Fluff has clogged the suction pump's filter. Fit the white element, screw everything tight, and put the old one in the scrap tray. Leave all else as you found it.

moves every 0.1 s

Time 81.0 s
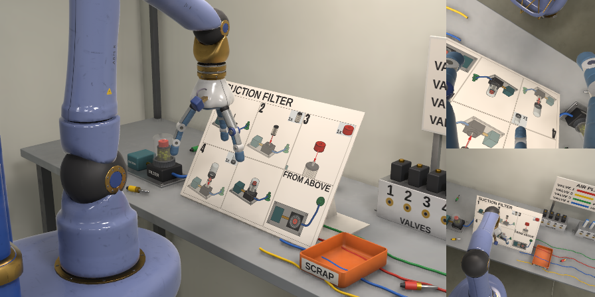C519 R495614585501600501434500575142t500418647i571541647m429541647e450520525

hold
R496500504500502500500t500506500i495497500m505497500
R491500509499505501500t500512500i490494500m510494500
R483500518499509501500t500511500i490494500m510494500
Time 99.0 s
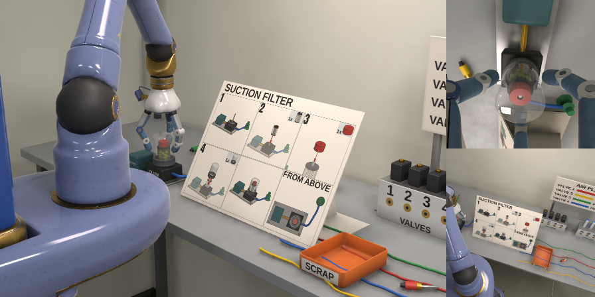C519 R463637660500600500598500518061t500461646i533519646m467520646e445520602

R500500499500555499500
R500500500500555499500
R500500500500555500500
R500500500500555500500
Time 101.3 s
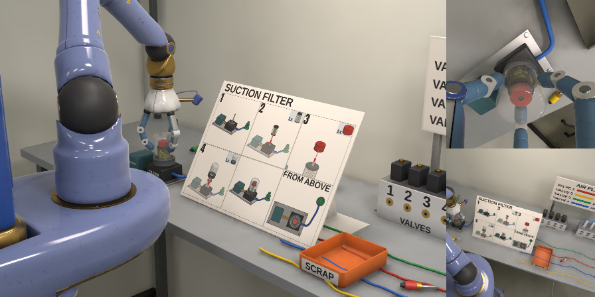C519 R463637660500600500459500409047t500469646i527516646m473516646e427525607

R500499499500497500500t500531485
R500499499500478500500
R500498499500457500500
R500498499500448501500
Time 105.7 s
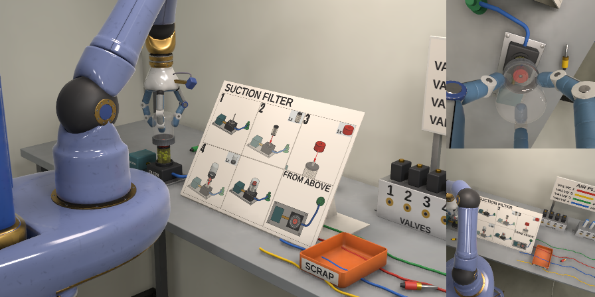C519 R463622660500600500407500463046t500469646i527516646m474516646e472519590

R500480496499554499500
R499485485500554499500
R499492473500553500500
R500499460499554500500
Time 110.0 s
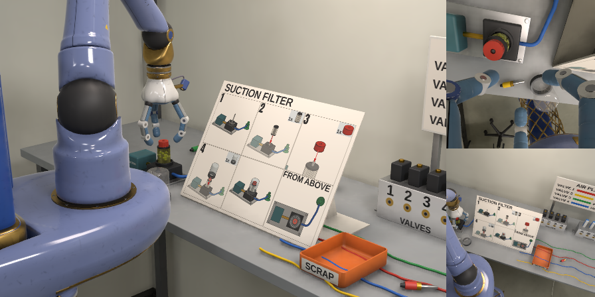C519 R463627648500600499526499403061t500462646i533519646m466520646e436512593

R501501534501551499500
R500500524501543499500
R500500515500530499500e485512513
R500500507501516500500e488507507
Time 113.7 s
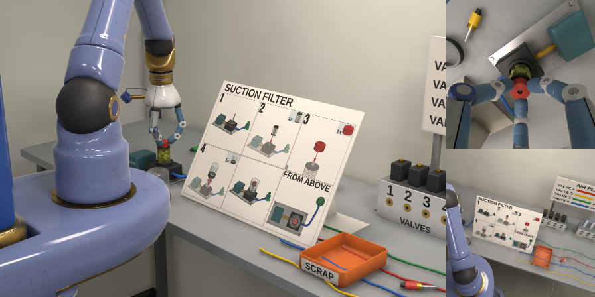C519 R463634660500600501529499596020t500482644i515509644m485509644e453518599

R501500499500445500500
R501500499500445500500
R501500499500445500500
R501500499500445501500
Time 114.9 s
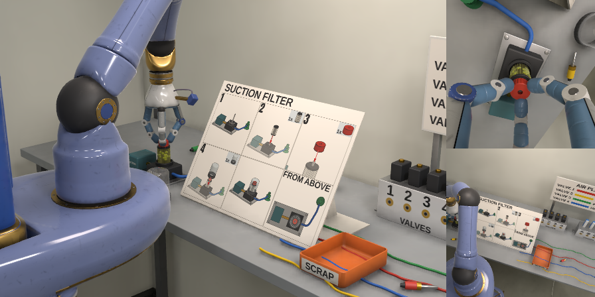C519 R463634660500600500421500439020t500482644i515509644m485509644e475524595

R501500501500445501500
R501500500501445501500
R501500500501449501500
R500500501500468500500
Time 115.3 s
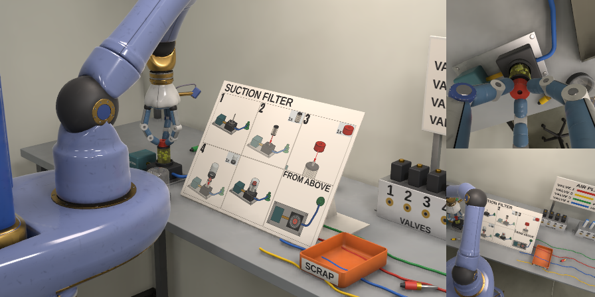C519 R463634660500600500489500401020t500482644i514509644m484509644e482528594

R500500501500489500500i491493495m511495495
R500500500500498500500
hold
Rt500505498i493494496m508496496
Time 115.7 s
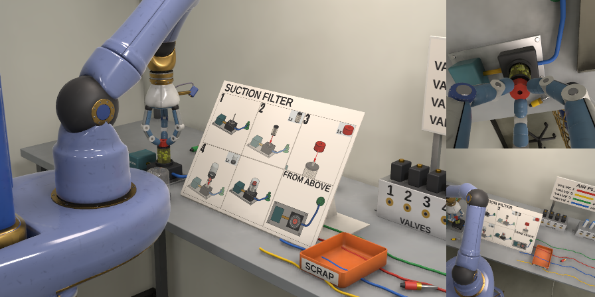C519 R463634660500600500500500400020t500482644i514509644m484509644e483529594

Rt500502499i498498499m503499499
R500500501500504500500t500499500i501500500m499500500
R500500500500523500500t500499500i501501500m499501500
R500500500500544500500
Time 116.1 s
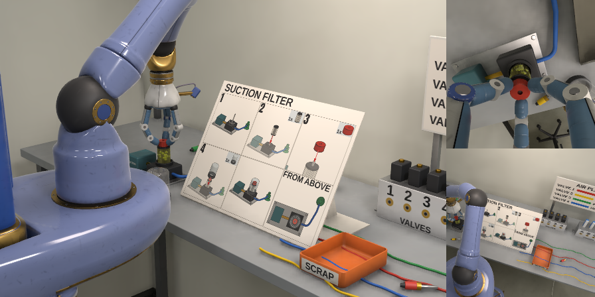C519 R463634660500600500476500403023t500480644i516510644m483511645e482528594

R500500500500554500500
R500500500500556499500m500498500
R500500500500556499500
R499500500499555500500
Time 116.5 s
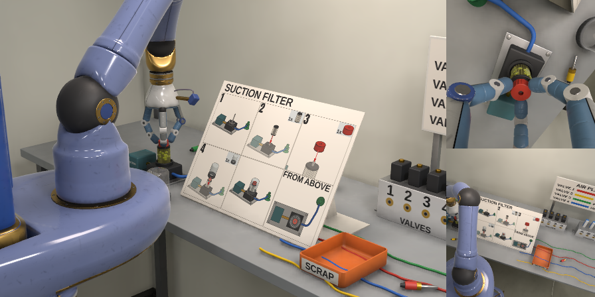C519 R463634660500600500412500453024t500480644i516510644m482511645e474524595

R500499500499556500500m501498499
R500499500500556499500i499499500
R499500500500555499500m501500500
R500500500500555500500i497500499m501500500
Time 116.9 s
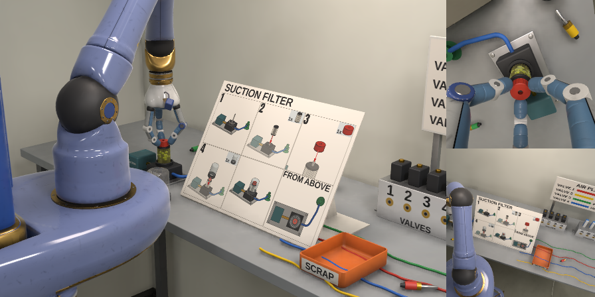C519 R463634660500600500406500535024t500480644i517510645m482510645e467521596

R501500500500554500500
R500499500499554499500i498500499
R500500500499556499500
R500500500500556500500i497500499
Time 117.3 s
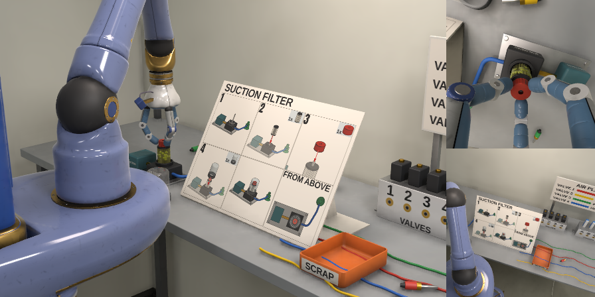C519 R463634660500600500462500593023t500480644i516510644m483511645e460519598

R500500499500555500500
R501499500500555499500
R501500501500555499500i497500499
R501500500500555499500i496501499
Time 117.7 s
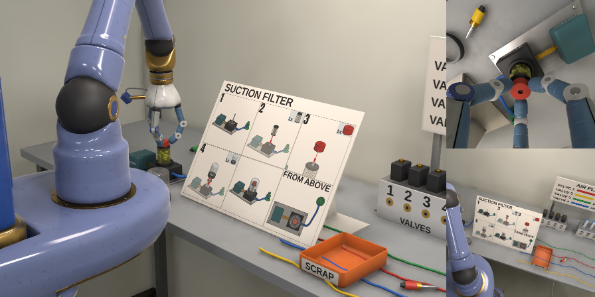C519 R463634660500600500543500590023t500480644i516510644m483510645e453518599

R500500499500556500500
R500500500500556500500t500501500
R501500500499555499500
R500500500499555499500
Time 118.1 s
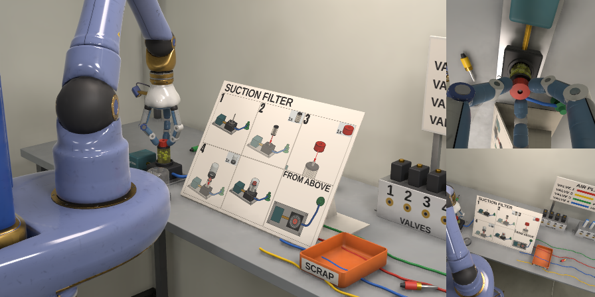C519 R463634660500600499596500528023t500480645i516511644m483510645e446519601

R500499499500555499500t500502499i497499499
R500499499500555499500
R500500500500555499500e481503504
R500500500500555499500
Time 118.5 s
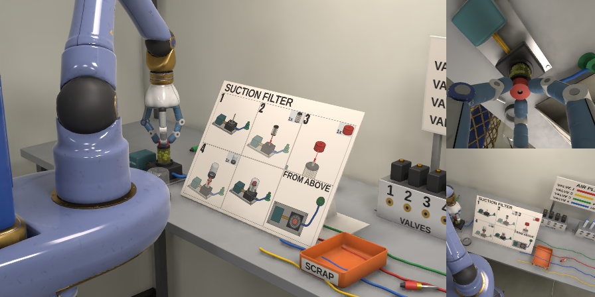C519 R463634660500600500585500447023t500480644i515511644m483510645e439520603

R500499500500555499500t500502499
R501500500500555499500i498498499
R501500500500555499500
R500499499500555499500
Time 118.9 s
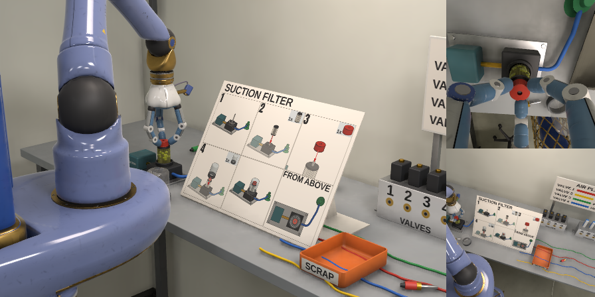C519 R463634660500600500518500402022t500481644i516509644m483511645e432522604

R499500499500556500500t500502499m501499499
R500500500500552500500i498500499m501498499
R500500500500532499500
hold
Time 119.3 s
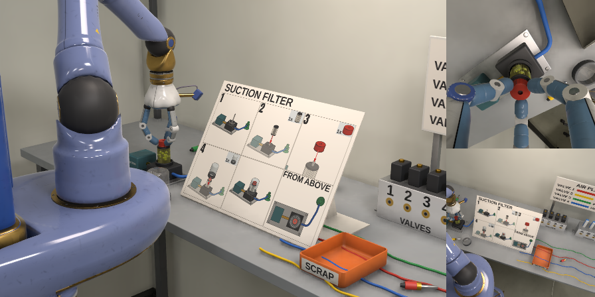C519 R463634660500600500459500409022t500481644i515510644m483511644e426524606

R500500500500501500500
Ri498500499m501497499
Rt500497502i502501501m498499501
Rt500501501i496497499m504496499
Rt500506498i491494496m510494496
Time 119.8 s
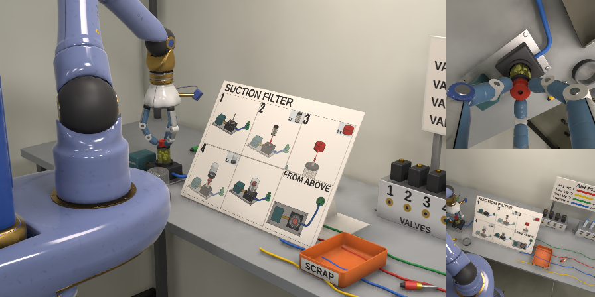C519 R463634660500600500459500409024t500480645i516510644m482510645e426524606

Rt500507497i490493495m511493495
R500499500500496500500t500504498i493496497m508495496
R501499500500477500500i493496497
R501500500500456500500t500505498i492495496m508495496
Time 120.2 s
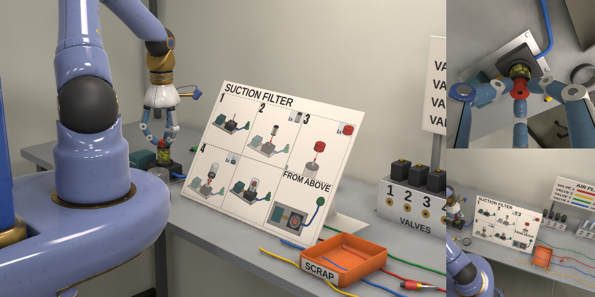C519 R463634660500600500473500404021t500481644i514509644m483509645e427523605

R500499501500447501500i492494496m510495496
R500499501500445501500t500507497i491493495m512495494
R500499500501445501500
R500500500501444501500
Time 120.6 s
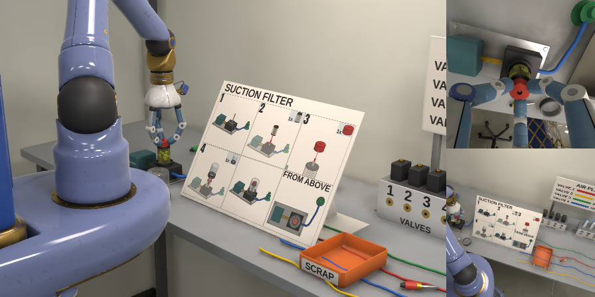C519 R463634660500600500552500414020t500481644i514509644m484509644e435521604

R500499500500444500500
R500499500500444500500
R500500499500445501500
R500499499500445501500i491493495
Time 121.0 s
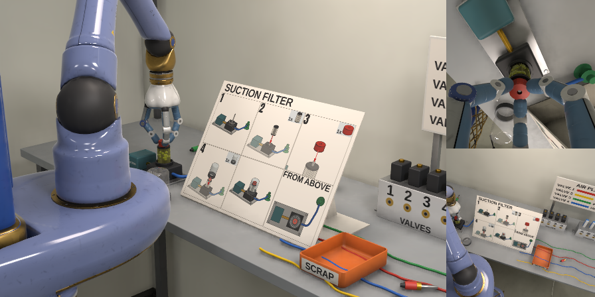C519 R463634660500600500598500482020t500481645i514509644m484509644e442519602

R500499499500445501500
R500500499500444501500
R500500499500445501500
R500499499500445501500
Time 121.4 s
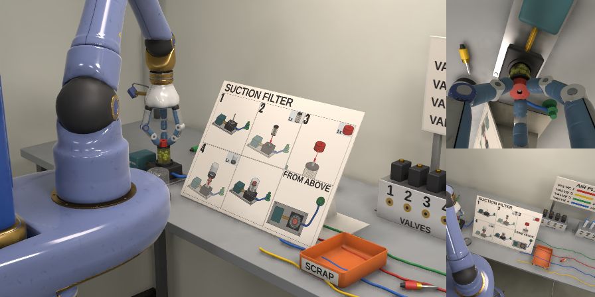C519 R463634660500600500579500561020t500481645i514508644m484509644e448518600

R500499499500445501500
R500500499500445500500
R501500499500445500500
R501499499500445501500
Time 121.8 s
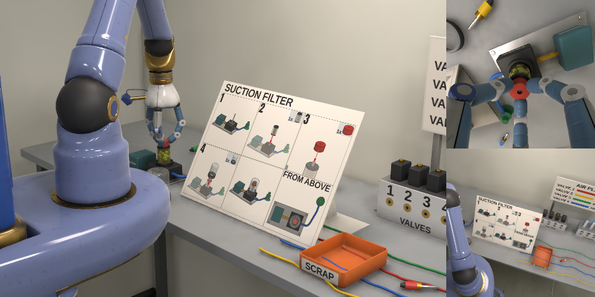C519 R463634660500600501508499600020t500481645i515509644m484509644e455519599

R501499499499445501500
R501500499500445500500i489493494m510494495
R501500499500445500500
R501499499500445501500
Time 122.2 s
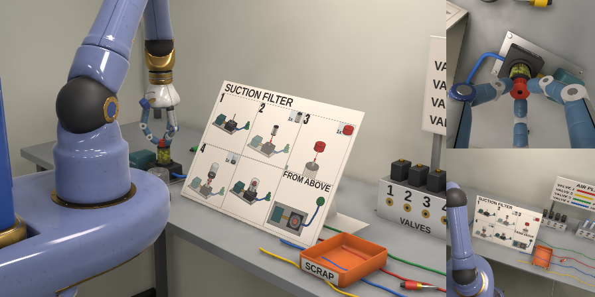C519 R463634660500600500431500573020t500481645i514509644m484509644e462520597

R502499499500445501500
R502500500500444500500i490492494
R501500500500444500500e513504498
R502499500500445501500
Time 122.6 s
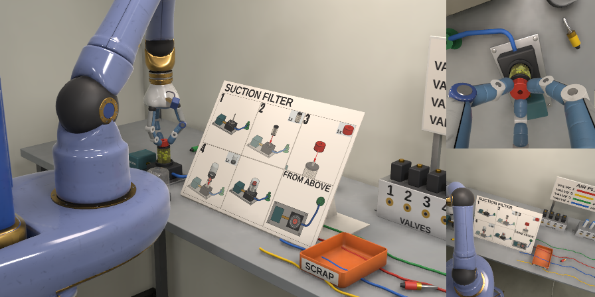C519 R463634660500600500400500498020t500482644i514509644m484509644e469521596

R501499500500445501500
R501500500501444501500
R501500500501444501500
R501499501501445500500
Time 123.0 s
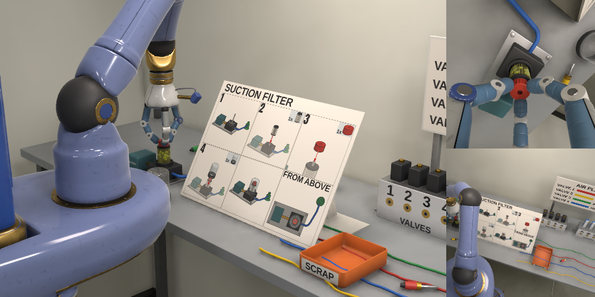C519 R463634660500600500435500424020t500482644i514509644m484509645e476524595

R501499501500446500500
R501499501500449500500
R501500501500468501500
R500500501500488501500
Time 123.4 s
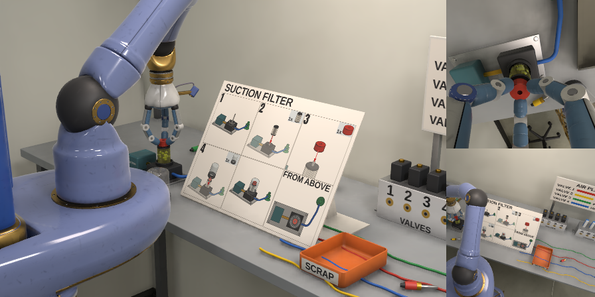C519 R463634660500600500498500400020t500482644i514509644m484509645e482528594

hold
Ri491491494
R500499500t500505498i493493496m509496496
Rt500502500i497498499m503499499
Rt500499500i500501500m499500500
Ri501501500m499501500
Rt500499500i501500500
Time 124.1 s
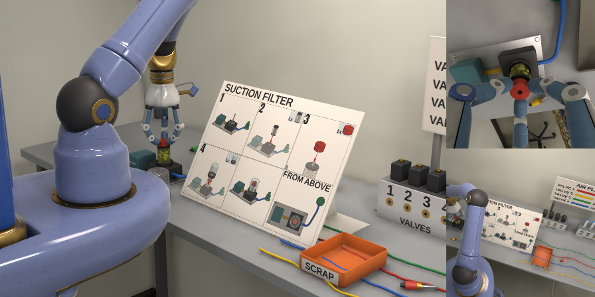C519 R463634660500600500500500400023t500480645i515511645m482510645e483528594

Rt500499500
R500500500500504500500
R500500500500523499500m500500499
R500500500500544499500i501500499
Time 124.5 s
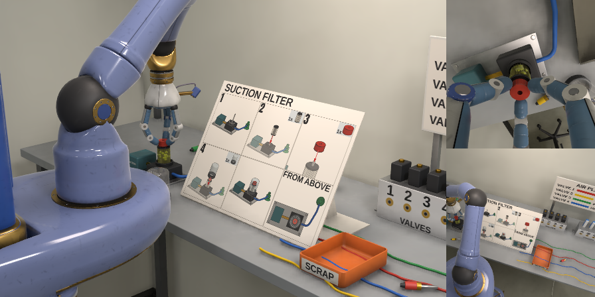C519 R463634660500600500476500403024t500479645i516510645m482511645e481527594

R499500500500554500500m500499499
R500500500500556500500m500499500
R500500500500555499500i499500500
R500500500499555499500
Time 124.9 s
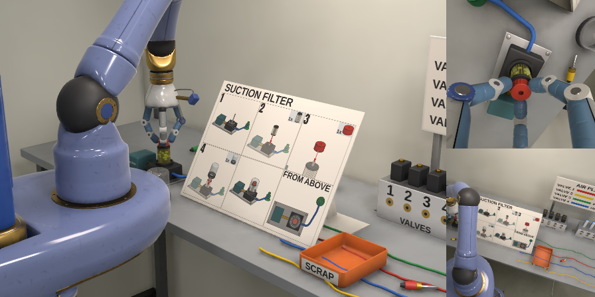C519 R463634660500600500412500453025t500479645i517510644m481510645e474523595

R500499500499555500500
R500499500500555500500
R500500500500555499500
R500500500499555499500
